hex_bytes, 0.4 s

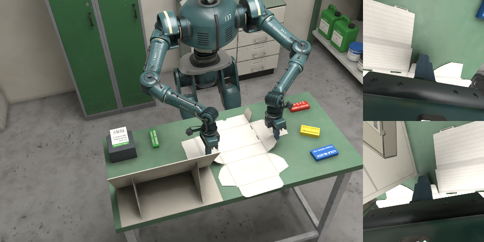R 39 1260 1049, -5 98 -19, -28 17 94, 0. L 356 1260 1145, 15 98 -13, 29 -17 -94, 0. Base. Camera 2122, -4 70 71, 100 6 0

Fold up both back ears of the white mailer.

60A7ED75280F72C7F6FF26098157547EE72A7FAFFF800800800
